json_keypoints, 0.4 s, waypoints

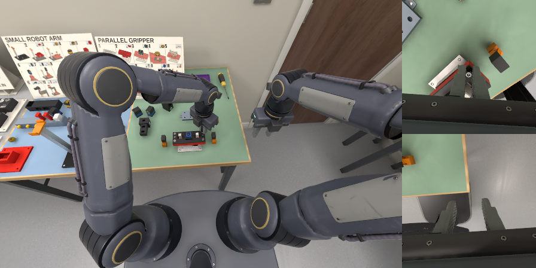R 337 -249 172, 0 0 -100, 0 -100 0, 40. L 429 -44 78, 0 0 -100, -75 -67 0, 9. Base. Head -4 58. Camera 41 -6 671, 53 -4 -85, -7 -100 0
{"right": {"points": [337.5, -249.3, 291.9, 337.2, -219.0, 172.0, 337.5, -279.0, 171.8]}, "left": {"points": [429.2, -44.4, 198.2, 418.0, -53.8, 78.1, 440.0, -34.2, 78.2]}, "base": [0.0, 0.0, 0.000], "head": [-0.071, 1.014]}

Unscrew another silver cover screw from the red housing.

{"right": {"points": [337.5, -249.3, 291.9, 337.3, -219.0, 171.9, 337.6, -278.9, 171.8]}, "left": {"points": [431.3, -38.7, 198.5, 432.9, -51.7, 78.5, 430.3, -25.7, 78.6]}}
